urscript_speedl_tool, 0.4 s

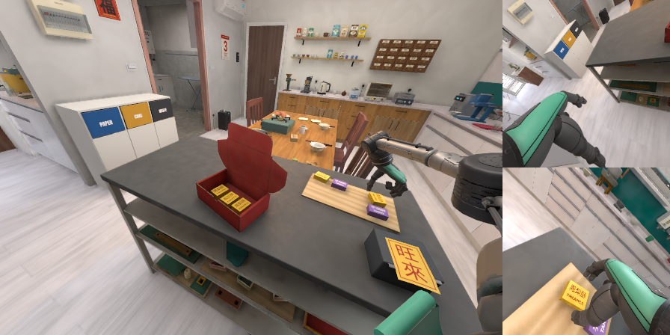R 536 397 513, 0 100 -1, 96 0 -29, 69, tips 15 5 124, 24 88 125, 6 88 125, -10 40 66, -21 39 60. L -466 254 120, 0 100 0, 42 0 -91, 96, tips 15 12 123, 23 -106 124, 6 -106 125, -10 -40 66, -22 -39 60. Base. Head -25 25. Camera 462, 3 53 85, 100 -6 0

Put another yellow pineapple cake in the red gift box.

speedl(in_tool([0.001, 0.005, 0.053, 0.00, 0.00, -0.02]), a=5) # right
rq_move(102) # right
set_thumb([0.000, 0.014, 0.000]) # right
set_index([0.000, -0.008, 0.000]) # right
set_middle([0.000, -0.007, 0.000]) # right
set_ring([0.000, 0.000, 0.000]) # right
set_little([0.000, 0.000, -0.003]) # right
speedl(in_tool([0.000, 0.000, 0.000, 0.00, 0.00, 0.00]), a=5) # left
rq_move(0) # left
set_thumb([0.000, 0.000, 0.000]) # left
set_index([0.000, 0.000, 0.000]) # left
set_middle([0.000, 0.000, 0.000]) # left
set_ring([0.000, 0.000, 0.000]) # left
set_little([0.000, 0.000, 0.000]) # left
set_base([0.000, 0.000, 0.000])
set_head([0.00, 0.00])
